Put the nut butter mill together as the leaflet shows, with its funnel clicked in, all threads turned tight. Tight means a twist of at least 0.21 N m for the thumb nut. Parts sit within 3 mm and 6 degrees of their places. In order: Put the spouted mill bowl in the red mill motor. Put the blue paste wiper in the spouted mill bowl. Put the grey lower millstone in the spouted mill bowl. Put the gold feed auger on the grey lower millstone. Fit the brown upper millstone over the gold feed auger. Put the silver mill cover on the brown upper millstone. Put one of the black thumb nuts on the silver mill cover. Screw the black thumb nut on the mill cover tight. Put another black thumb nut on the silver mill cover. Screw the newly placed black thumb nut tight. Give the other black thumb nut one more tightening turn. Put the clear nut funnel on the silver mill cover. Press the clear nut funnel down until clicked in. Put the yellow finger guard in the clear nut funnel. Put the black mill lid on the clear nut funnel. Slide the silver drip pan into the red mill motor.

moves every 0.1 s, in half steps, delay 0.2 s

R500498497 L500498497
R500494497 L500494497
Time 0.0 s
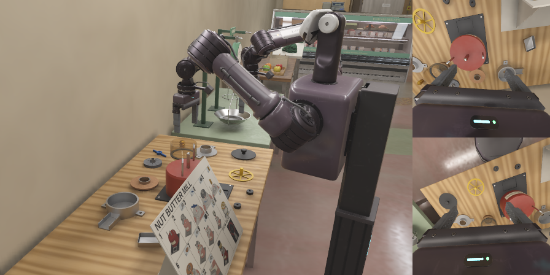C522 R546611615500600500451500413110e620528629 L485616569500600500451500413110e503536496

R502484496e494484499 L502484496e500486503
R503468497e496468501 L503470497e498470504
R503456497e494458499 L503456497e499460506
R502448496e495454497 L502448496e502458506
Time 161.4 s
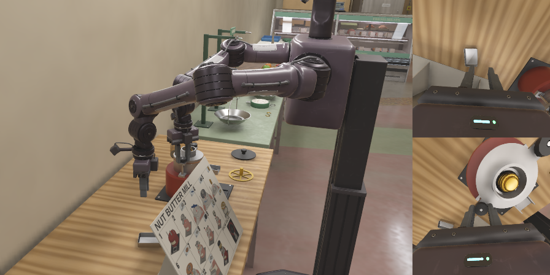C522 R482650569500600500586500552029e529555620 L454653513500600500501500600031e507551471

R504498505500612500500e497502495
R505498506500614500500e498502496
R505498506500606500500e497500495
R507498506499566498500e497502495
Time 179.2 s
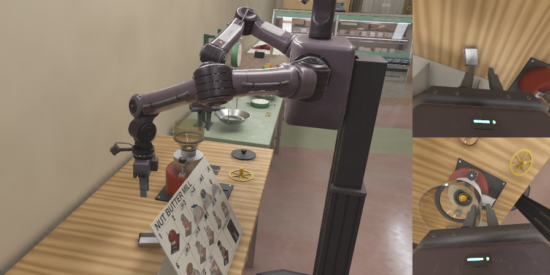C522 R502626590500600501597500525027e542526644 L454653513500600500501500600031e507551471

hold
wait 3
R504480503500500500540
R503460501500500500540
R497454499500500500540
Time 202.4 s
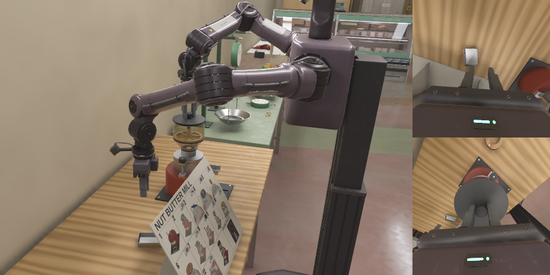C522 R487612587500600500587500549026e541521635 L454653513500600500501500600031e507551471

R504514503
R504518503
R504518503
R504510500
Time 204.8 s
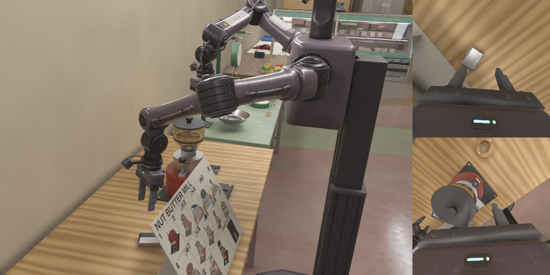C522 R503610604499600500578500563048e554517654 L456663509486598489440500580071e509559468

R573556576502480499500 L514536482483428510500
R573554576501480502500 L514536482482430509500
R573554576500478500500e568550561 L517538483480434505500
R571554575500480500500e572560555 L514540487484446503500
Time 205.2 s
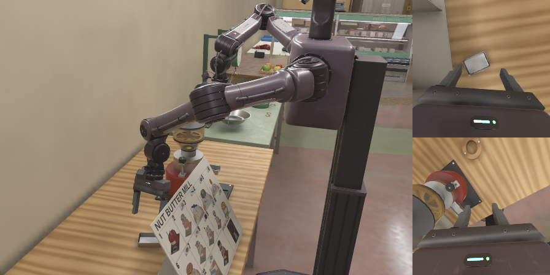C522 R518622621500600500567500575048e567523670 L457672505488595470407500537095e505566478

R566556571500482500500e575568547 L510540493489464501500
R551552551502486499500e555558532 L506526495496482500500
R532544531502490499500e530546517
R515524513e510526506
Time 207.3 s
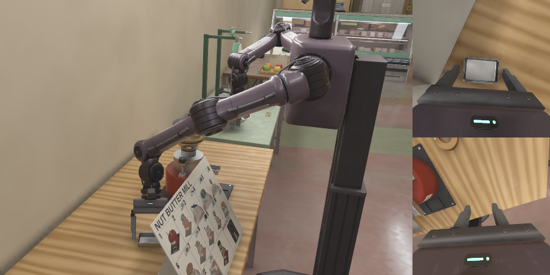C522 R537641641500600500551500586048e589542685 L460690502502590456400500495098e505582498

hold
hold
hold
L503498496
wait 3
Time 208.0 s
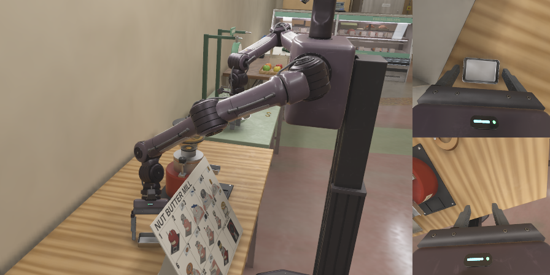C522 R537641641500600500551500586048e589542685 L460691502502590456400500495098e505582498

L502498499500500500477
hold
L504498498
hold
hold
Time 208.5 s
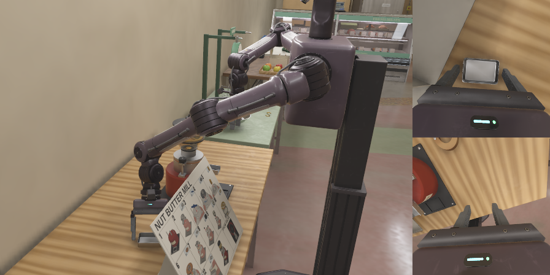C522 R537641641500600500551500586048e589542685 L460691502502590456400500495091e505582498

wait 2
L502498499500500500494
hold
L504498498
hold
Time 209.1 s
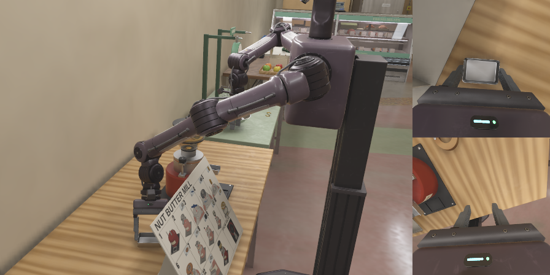C522 R537641641500600500551500586048e589542685 L459691502502590456400500495079e505582498

L504478498
L504446500
L506414504500504500500e486440465
L511390508500508500500e482416466
L517378512500510500500e486398471
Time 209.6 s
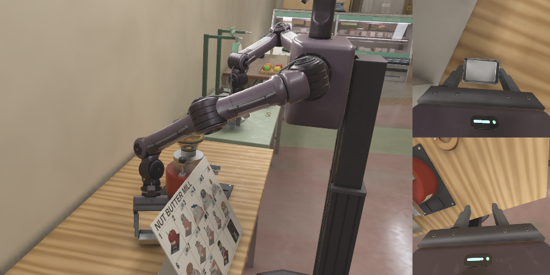C522 R537641641500600500551500586048e589542685 L460687502502590456400500495079e504578495

Re492498497 L520376515500512500500e490388487
L524378518499514498500e497388499
L525378519497516499500e506390504
L527380525497520499500e515384513
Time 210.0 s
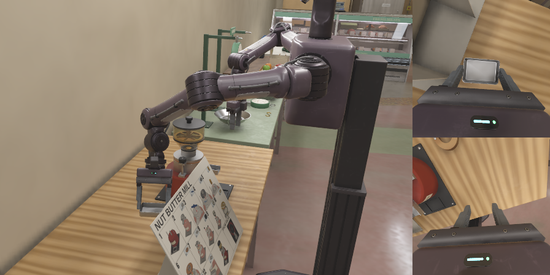C522 R537641641500600500551500586048e589542685 L462660505498590457400499504079e501556487

L533382529499524498500e524384518
L543392540499530498500e532392520
L553406552500540500500e536404525
L566434564500550500500e534422530
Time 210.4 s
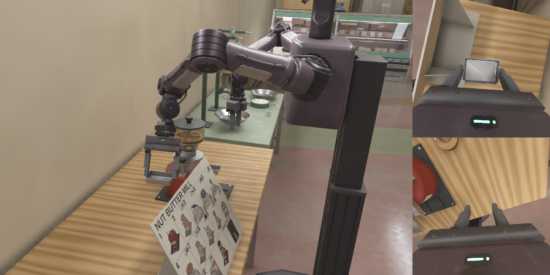C522 R537641641500600500551500586048e589542685 L467637509492590457401499517079e505531487

L578470576499560498500e522450538
L585492586499566498500e511472546
L586500588500566500500e506482550
L587504587502566499500e506488559
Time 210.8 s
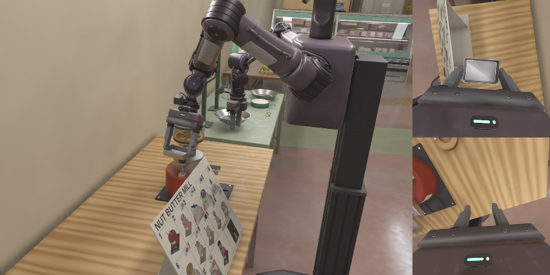C522 R538641641500600500551500586048e589542685 L480620522478590461412499548079e512513493

L587508587502566499500
L585524586500562500500
L581548579500558500500
L574568573502554499500
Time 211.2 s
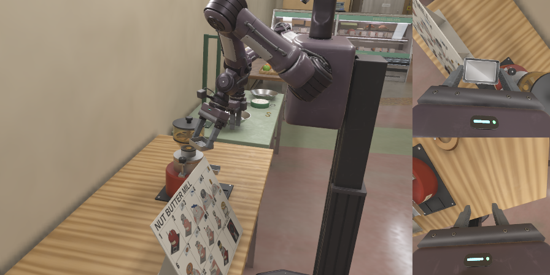C522 R537641642500600500551500586048e589542685 L501620544461590479453500588079e514510506

L566582564502548499500
L560590558502544499500
L559594556502542499500e497594583
R503498496 L557596551500538500500e489616561
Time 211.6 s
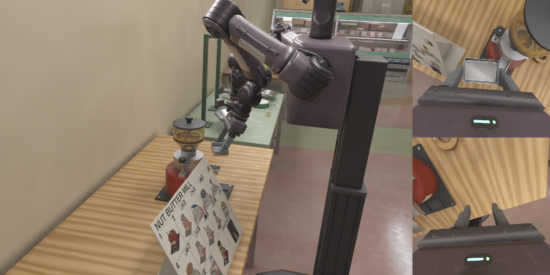C522 R537641642500600500551500586048e589542685 L517635561456590496493500600079e513519529

L548602541500534500500e481640531
L531608528503522501500e474652497
L510616511503510501500e476654463
L482610504e483632440
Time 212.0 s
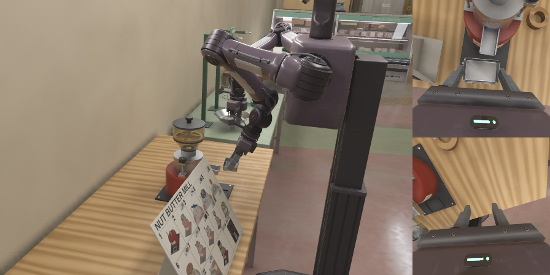C522 R538641642500600500551500586048e589542685 L530657573457590510522500597079e511544543

L452590505e482588429
L440562508e485546441
L451536508e490526456
L469516506e494512474
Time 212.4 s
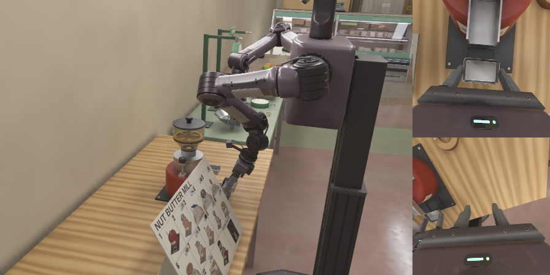C522 R537641641500600500551500586048e589542685 L528678576457589512527500596079e507572533

L487504500e496502486
L498500496e499502494
hold
hold
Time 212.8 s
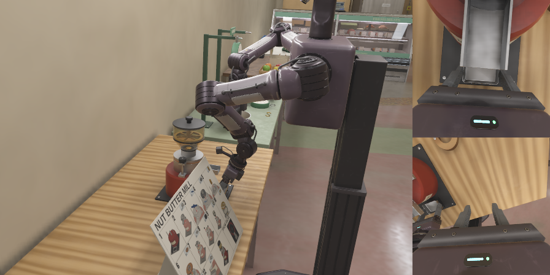C522 R537641642500600500551500586048e589542685 L519685578457589512527500596079e506576527

hold
hold
L498498496
hold
hold
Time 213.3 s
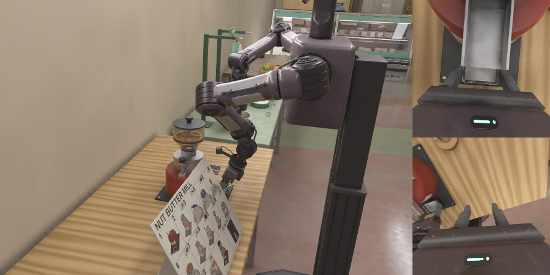C522 R537641642500600500551500586048e589542685 L519685578457589512527500596079e506576527

hold
L503500501507500506500e500510491
L501502502514500511500e501522478
L500506500511500510500
L501508497
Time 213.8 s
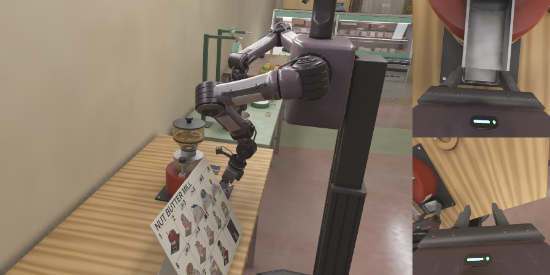C522 R538641642500600500551500586048e589542685 L519685578456589514527498596079e506577526

L501504497
L505502496
L505500491
L506500489
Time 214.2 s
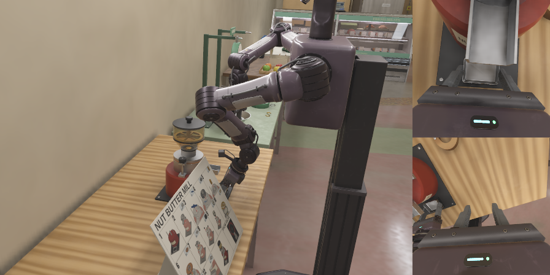C522 R538641641500600500551500586048e589542685 L519687578452586518527494596079e506579524

L503504492494500496500
L503506496489500492500
L503508496489500492500
L503506496492500493500
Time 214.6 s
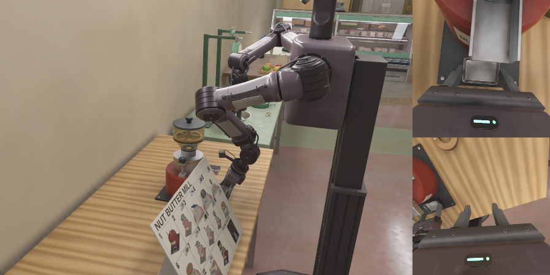C522 R537641642500600500551500586048e589542685 L519687577453586517527496596079e506579523

L501504497
L500502500499500498500
hold
hold
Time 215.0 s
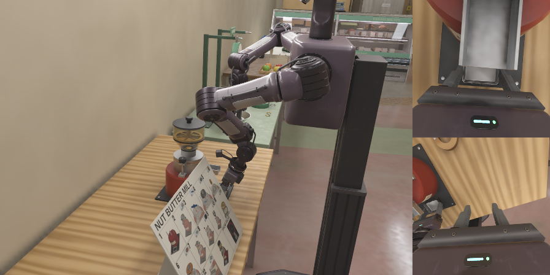C522 R538641642500600500551500586048e589542685 L519689577457590512527500596079e507580524

hold
L502502499500500500519
hold
hold
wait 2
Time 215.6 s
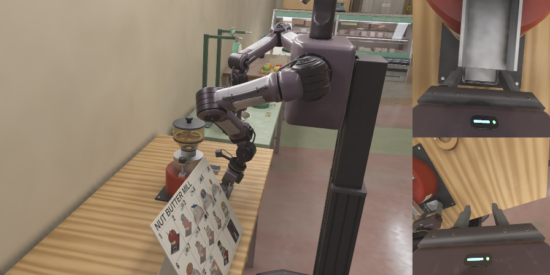C522 R538641641500600500551500586048e589542685 L519689577458590512527500596079e507580524

hold
hold
hold
L509468487
L516440468
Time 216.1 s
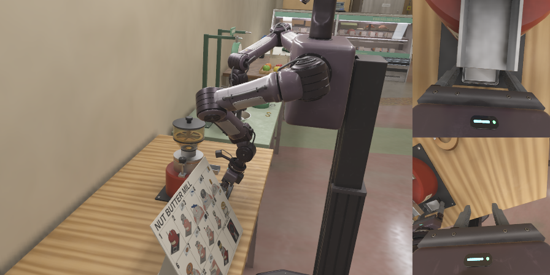C522 R538641642500600500551500586048e589542685 L519689578458590512527500596098e507580524

L496438435
L472450407
L467464407
L476474430e491472411
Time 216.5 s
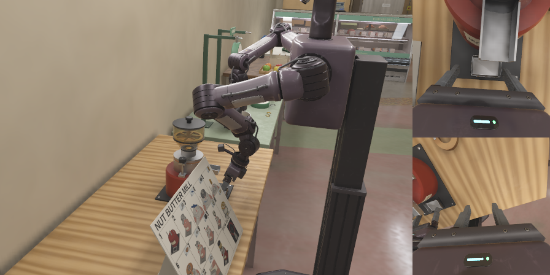C522 R538641642500600500551500586048e589542685 L521681573458590512527500596098e503575518

L487486462e499492441
hold
hold
hold
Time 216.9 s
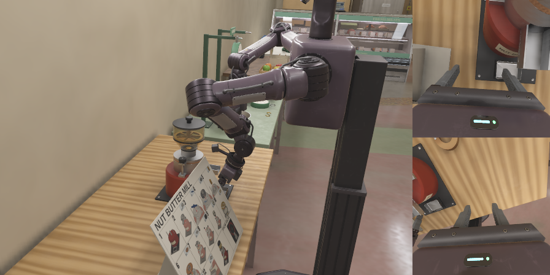C522 R537641641500600500551500586048e589542685 L514674555458590512527500596098e501568500

hold
L501498497
L514488493
L538468487
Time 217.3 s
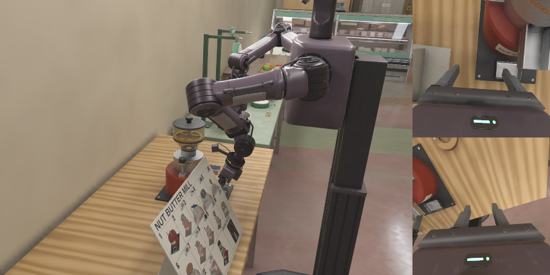C522 R538641642500600500551500586048e589542685 L514674556458590512527500596098e501568500

L554456483
L557454484e500508529
L541466488e500498538
L517484494e499494522
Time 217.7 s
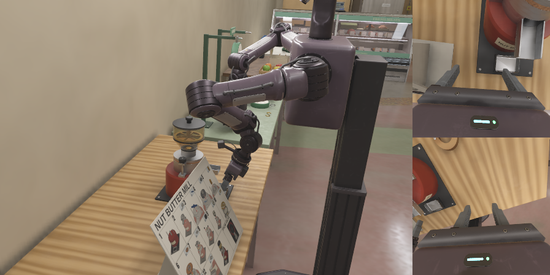C522 R537641641500600500551500586048e589542685 L520669554458590512527500596098e501569501

hold
L501500497
hold
hold
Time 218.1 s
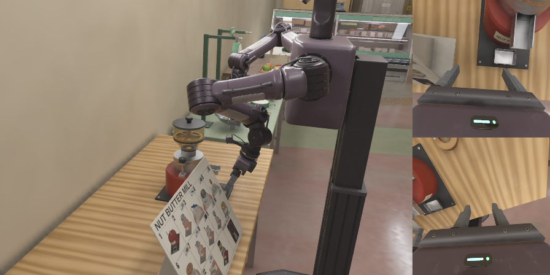C522 R538641642500600500551500586048e589542685 L526663552458590512527500596098e501569506

hold
hold
hold
hold
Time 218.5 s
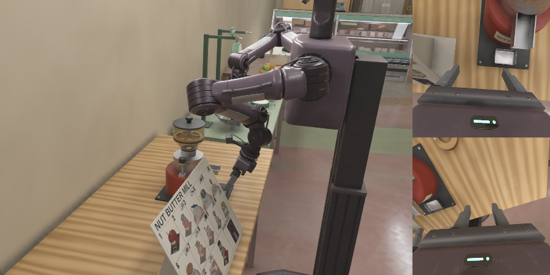C522 R538641642500600500551500586048e589542685 L526663552458590512527500596098e501569506

hold
hold
hold
hold
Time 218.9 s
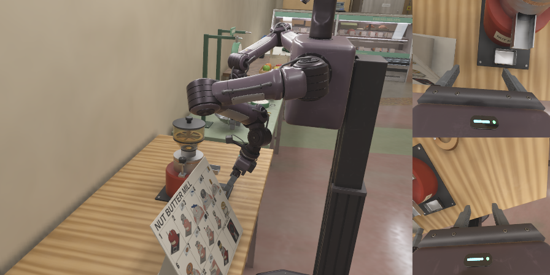C522 R537641642500600500551500586048e589542685 L526664552458590512527500596098e501569506

hold
hold
hold
hold
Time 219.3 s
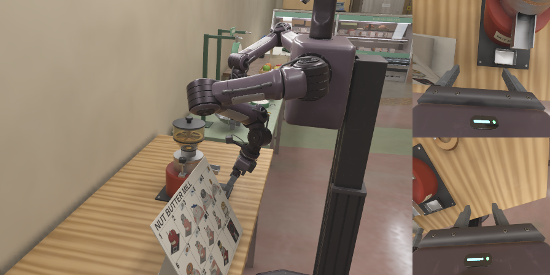C522 R538641642500600500551500586048e589542685 L526664552458590512527500596098e501569506

done
